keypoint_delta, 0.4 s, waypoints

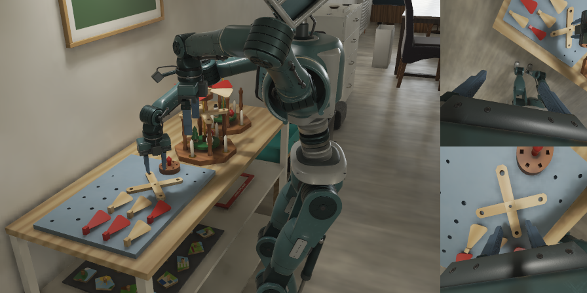R -247 736 1405, -3 99 11, 93 -1 35, 47. L -88 455 1131, 0 100 0, 11 0 99, 110. Base. Camera 1613, -1 42 91, 100 3 0

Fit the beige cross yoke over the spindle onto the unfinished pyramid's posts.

R500584494499500500499501500 L500500500 B500500500
